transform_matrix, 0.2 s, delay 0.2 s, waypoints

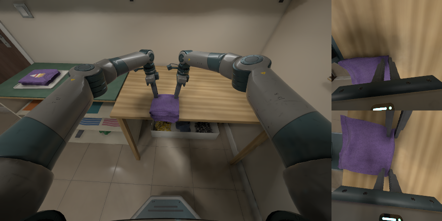R 766 -69 21, -8 16 -98, 100 -3 -8, 15. L 771 66 21, -9 -16 -98, 100 -4 -8, 15. Base. Head 0 48. Camera 135 0 576, 67 0 -75, 0 -100 0
right matrix: 0.044 0.996 -0.075 0.766 0.986 -0.032 0.163 -0.069 0.160 -0.082 -0.984 0.021; gripper: 0.015
left matrix: 0.022 0.996 -0.089 0.771 0.987 -0.036 -0.155 0.066 -0.158 -0.084 -0.984 0.021; gripper: 0.015
base: 0.000 0.000 0.000
head: 0.002 0.837

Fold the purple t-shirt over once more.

right matrix: 0.044 0.996 -0.071 0.760 0.987 -0.032 0.160 -0.070 0.158 -0.077 -0.984 0.020; gripper: 0.005
left matrix: 0.023 0.996 -0.084 0.765 0.988 -0.035 -0.150 0.067 -0.153 -0.080 -0.985 0.020; gripper: 0.006
head: 0.003 0.837
